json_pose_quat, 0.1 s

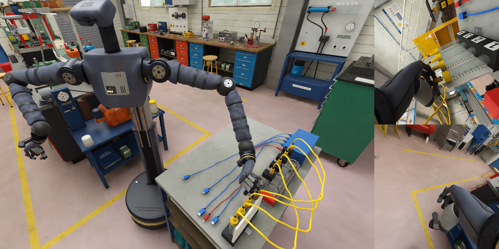R 291 -482 121, 11 3 -99, -4 -100 -4, 17, tips 17 25 106, 17 69 108, 6 43 74, -10 40 66, -21 40 59. L 505 651 174, 80 54 -24, -57 82 -5, 0, tips 15 -41 104, 18 -62 108, 5 -34 86, -10 -43 56, -22 -42 51. Base. Camera 901 412 807, -81 -7 -59, -6 100 -4
{"right": {"position": [0.291, -0.482, 0.121], "rotation": [0.019, -0.998, 0.022, -0.055], "gripper": 0.017, "thumb": [0.017, 0.025, 0.106], "index": [0.017, 0.069, 0.108], "middle": [0.006, 0.043, 0.074], "ring": [-0.010, 0.040, 0.066], "little": [-0.021, 0.040, 0.059]}, "left": {"position": [0.505, 0.651, 0.174], "rotation": [0.592, -0.249, 0.749, 0.165], "gripper": 0.000, "thumb": [0.015, -0.041, 0.104], "index": [0.018, -0.062, 0.108], "middle": [0.005, -0.034, 0.086], "ring": [-0.010, -0.043, 0.056], "little": [-0.022, -0.042, 0.051]}, "base": [0.000, 0.000, 0.000]}

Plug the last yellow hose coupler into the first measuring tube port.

{"right": {"position": [0.291, -0.481, 0.121], "index": [0.017, 0.070, 0.108], "middle": [0.006, 0.044, 0.074], "little": [-0.021, 0.039, 0.059]}, "left": {"position": [0.502, 0.652, 0.165], "rotation": [0.604, -0.243, 0.739, 0.171], "thumb": [0.023, -0.065, 0.083], "index": [0.026, -0.029, 0.081], "middle": [0.005, -0.035, 0.091], "ring": [-0.010, -0.044, 0.055]}}
